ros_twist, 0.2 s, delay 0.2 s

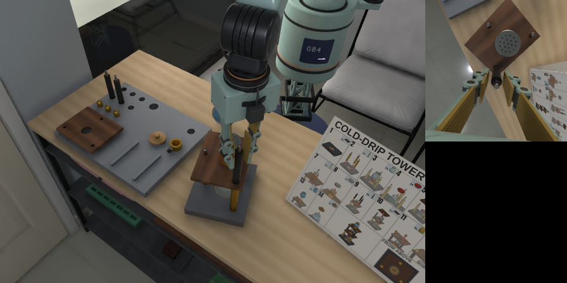R 907 -315 1096, 0 0 -100, -47 89 0, 34. Base. Camera 1480 -336 1774, -67 -5 -74, -8 100 1

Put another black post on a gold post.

twist: {linear: {x: -0.020, y: -0.022, z: 0.212}, angular: {x: 0.00, y: 0.00, z: 0.00}}
gripper: {position: 0.034}
cmd_vel: {linear: {x: 0.000, y: 0.000}, angular: {z: 0.00}}
